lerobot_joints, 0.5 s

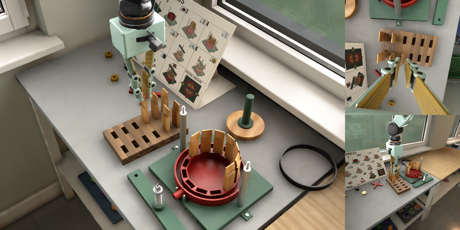R joints -23 44 96 0 40 119, 784 313 151, 0 0 -100, -99 11 0, 15. Torso joints 158. Base. Camera 319 -409 906, 44 55 -71, 78 -63 -1
{"j1.pos": -22.6, "j2.pos": 43.9, "j3.pos": 96.5, "j4.pos": -0.4, "j5.pos": 39.7, "j6.pos": 119.3, "grip.pos": 9, "t1.pos": 158.3, "forward.pos": 0.0, "left.pos": 0.0, "turn_left.pos": 0.0}

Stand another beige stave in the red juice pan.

{"j1.pos": -22.5, "j2.pos": 47.0, "j3.pos": 97.6, "j4.pos": 0.1, "j5.pos": 35.3, "j6.pos": 119.1, "grip.pos": 9, "t1.pos": 158.2, "forward.pos": 0.0, "left.pos": -0.2, "turn_left.pos": 0.0}
